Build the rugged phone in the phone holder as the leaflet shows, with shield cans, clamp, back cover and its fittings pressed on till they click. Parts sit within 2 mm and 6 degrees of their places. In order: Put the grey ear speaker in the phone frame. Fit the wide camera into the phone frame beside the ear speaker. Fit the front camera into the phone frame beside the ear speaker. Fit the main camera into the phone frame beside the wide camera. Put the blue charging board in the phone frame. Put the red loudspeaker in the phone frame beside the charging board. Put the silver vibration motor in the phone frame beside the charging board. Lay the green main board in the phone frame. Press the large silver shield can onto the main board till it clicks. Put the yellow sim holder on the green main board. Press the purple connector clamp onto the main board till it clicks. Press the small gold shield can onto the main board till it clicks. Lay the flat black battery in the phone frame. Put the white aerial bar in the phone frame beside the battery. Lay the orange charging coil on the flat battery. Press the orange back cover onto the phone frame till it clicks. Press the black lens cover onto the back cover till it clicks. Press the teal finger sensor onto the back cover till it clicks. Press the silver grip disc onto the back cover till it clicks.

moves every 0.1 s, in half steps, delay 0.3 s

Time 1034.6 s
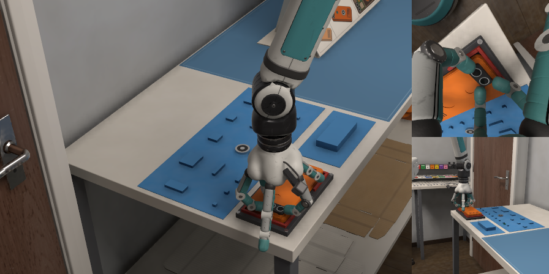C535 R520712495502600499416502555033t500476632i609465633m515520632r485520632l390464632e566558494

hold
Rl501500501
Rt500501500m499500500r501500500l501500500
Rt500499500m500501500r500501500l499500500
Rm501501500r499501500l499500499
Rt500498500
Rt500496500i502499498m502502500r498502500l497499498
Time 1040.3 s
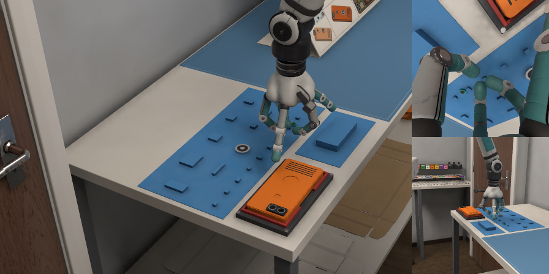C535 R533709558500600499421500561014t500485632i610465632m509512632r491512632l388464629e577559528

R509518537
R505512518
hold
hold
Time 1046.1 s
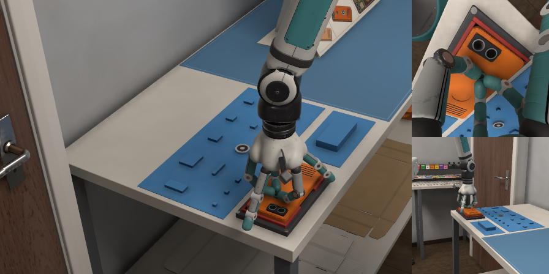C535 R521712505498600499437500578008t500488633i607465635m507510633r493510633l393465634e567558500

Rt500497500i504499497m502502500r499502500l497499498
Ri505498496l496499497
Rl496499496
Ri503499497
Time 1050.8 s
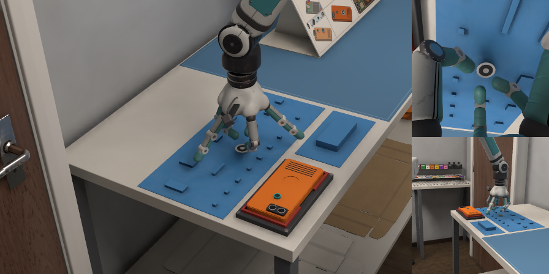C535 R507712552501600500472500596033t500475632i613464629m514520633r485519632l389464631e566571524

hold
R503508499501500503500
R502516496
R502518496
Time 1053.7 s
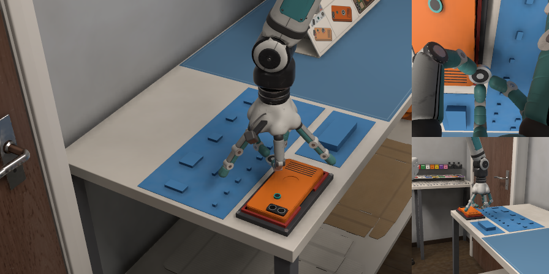C535 R523708526499600501490499599026t500478633i606466635m512517633r488517633l391465633e571556511

hold
R503498499
hold
hold
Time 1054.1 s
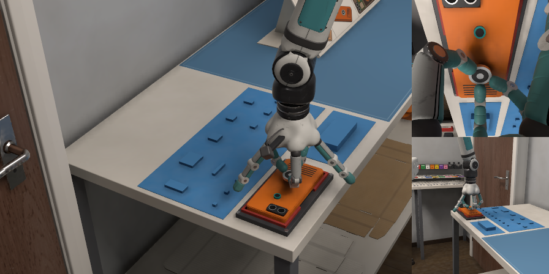C535 R529710517498600501495499600026t500478633i606466635m512517633r488517633l391465633e571554506

R502504501
R501508503501500503500
R503508503
R504506502
hold
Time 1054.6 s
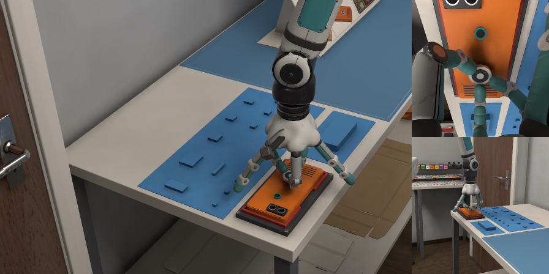C535 R529710516498600500495500600026t500478633i606466635m512517633r488517633l391465633e571554506

hold
R503498499
hold
Rt500501499m500499499
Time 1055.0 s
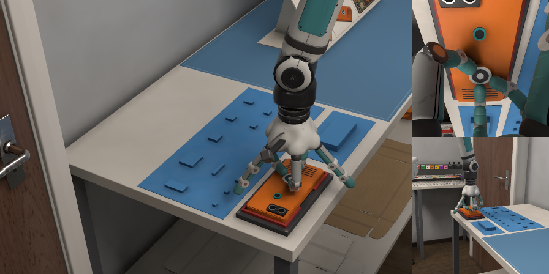C535 R529712517497600501495499600026t500478633i606466635m512517633r487517633l391465633e570556507

Rt500500499m500499500r501500500
Rt500499500m501500500r500501500
Rm500501500r499501500
Rt500498501m501501500
Rt500497500i502499498m502503500r498502500l499499499
Rt500498500i504499496l497499497
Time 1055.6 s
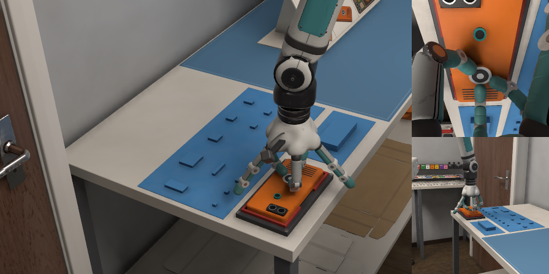C535 R529712517497600501495499600026t500478632i606466635m513517633r488517633l391465633e570556507

Ri505498496r499502500
Ri505498496l497499497
R502494501l496499496
R502492501
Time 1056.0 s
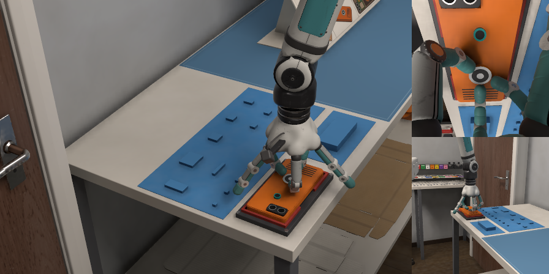C535 R529712517497600501495499600031t500476633i607465634m514519633r486519633l390464632e570556507

R503490499
R503492499
R502494501l498499497
hold
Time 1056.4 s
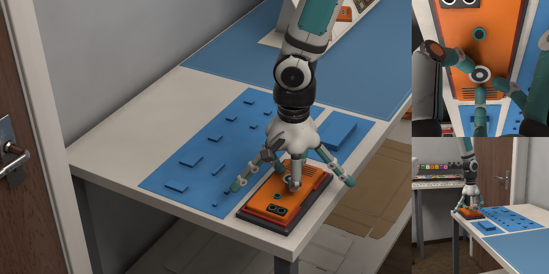C535 R529711517497600501495499600033t500475633i613463629m515520633r486520633l390465632e571555507

hold
Rl498499498
Rt500502500m498498500r501498500l496499496
R504500500t500505500m496496500r503496500
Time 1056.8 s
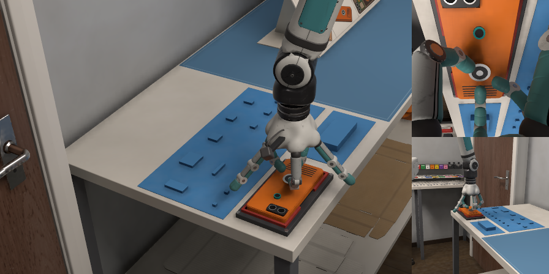C535 R529710517497600501495499600033t500475633i613463629m515520633r486520633l391465633e571554506

R505500498499500497500m497496500r503496500
R505500498498500495500t500505500m497495499r503496499
R503502499t500504500m497495499r503496499
R503506499t500505500m497496500r503496500
R503510499500500500500t500505500m497496500r503496500
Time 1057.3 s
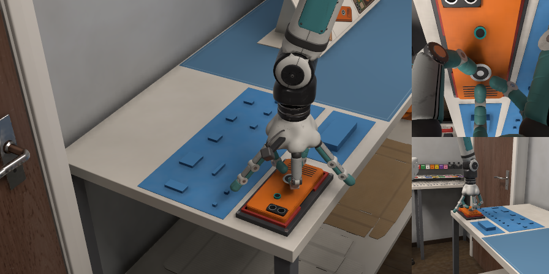C535 R529710517498600500495499600025t500479633i613463629m512517633r488517633l392465633e571555507

R503514499t500505500m497496500r503496500
R504520500t500505500m497496500r503496500
R504526500t500504501m498497501
R505530498t500503501m498497501r503498501
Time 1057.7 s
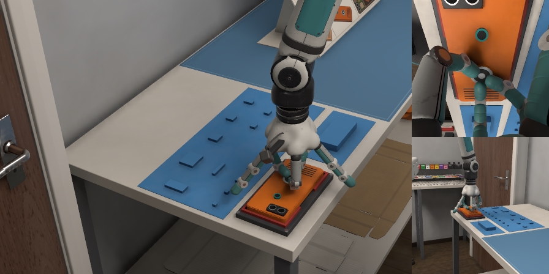C535 R529712516500600500495500600013t500485632i613463629m509512632r491512632l392465633e570556507

R507532494t500503502r503499502
R507534494
Rt500502503m498499503
hold
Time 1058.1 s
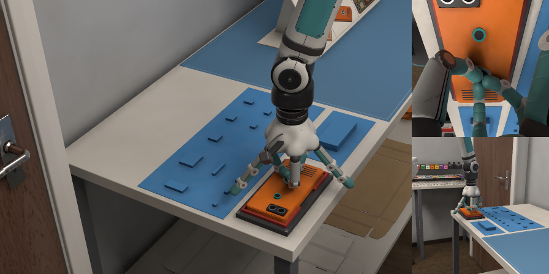C535 R529713517499600500495500600004t500492630i613463629m506508630r492508630l392465633e569557507

Rt500502503
R508534497r502500503
R508530497t500492503m502503503r500503503
R507508499t500487503m504507503r497507503
R505478498t500481504m507511504r494511504
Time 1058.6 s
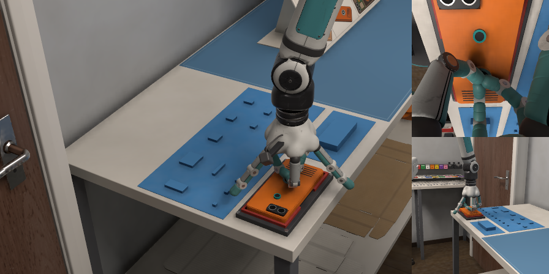C535 R529713517499600501495499600000t500495630i613463629m506507630r493507630l392465633e569557507

R501446494t500479504m510516504r492513504
R495422487t500487501m508512501r493510501
R492420479t500493499m506508499r494508499
R486430472t500496499m504505499r495507499
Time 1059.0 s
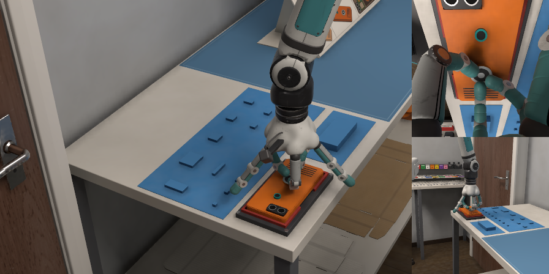C535 R529710516500600500495500600021t500480633i613463629m510514633r490514633l392465633e570556506

R481442469
R480452471t500499500
R486466478
R492480483
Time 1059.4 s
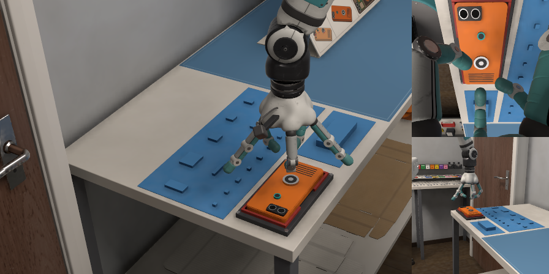C535 R526694511500600500495500600044t500469633i613463629m518524632r483524632l392465633e579545502

R497490492
R501496498
hold
hold
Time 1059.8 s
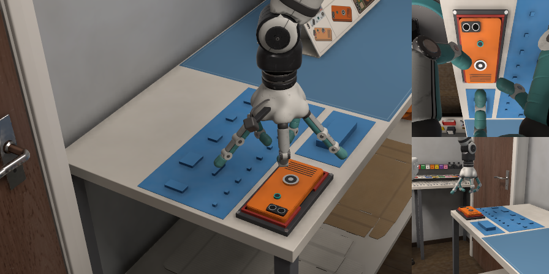C535 R522687507500600500495500600047t500469633i613463629m519525632r481526632l392465633e582542498

hold
hold
hold
hold
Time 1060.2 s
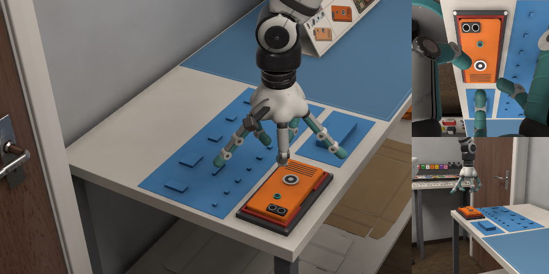C535 R522687507500600500495500600047t500469633i613463629m519525632r481526632l392465633e582542498

hold
hold
hold
hold
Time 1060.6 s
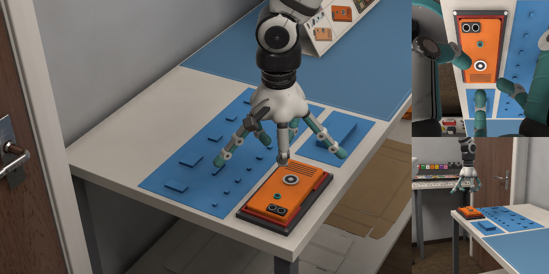C535 R522687507500600500495500600047t500469633i613463629m519525632r481526632l392465633e582542498

done
